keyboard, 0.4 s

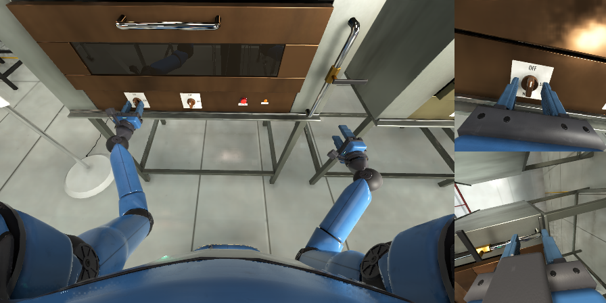R 456 566 465, 2 15 99, -2 99 -15, 47. L -416 561 626, 2 0 100, 100 0 -2, 47. Camera 1560, 0 83 55, 100 0 0

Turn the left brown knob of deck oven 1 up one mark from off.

L> w2 x40
